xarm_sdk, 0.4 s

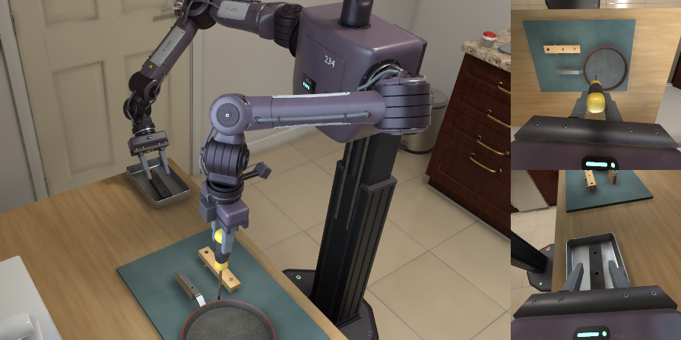R 463 -287 56, 1 73 -68, 100 -1 0, 47. L 543 262 291, 0 0 -100, 0 100 0, 29. Base. Camera 925 927 1042, -45 -67 -60, -86 51 7
right.set_servo_cartesian([462.8, -287.4, 56.4, 179.8, -47.0, 89.7])
right.set_gripper_position(361)
left.set_servo_cartesian([543.2, 261.8, 291.0, 180.0, -0.1, 179.9])
left.set_gripper_position(221)
base.move(0.0, 0.0, 0.0)

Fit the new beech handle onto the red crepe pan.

right.set_servo_cartesian([464.3, -203.0, 85.6, 180.0, -47.1, 91.0])
right.set_gripper_position(406)
left.set_servo_cartesian([543.0, 261.9, 291.3, 180.0, 0.0, 179.9])
left.set_gripper_position(4)
base.move(-0.1, 0.0, 0.0)
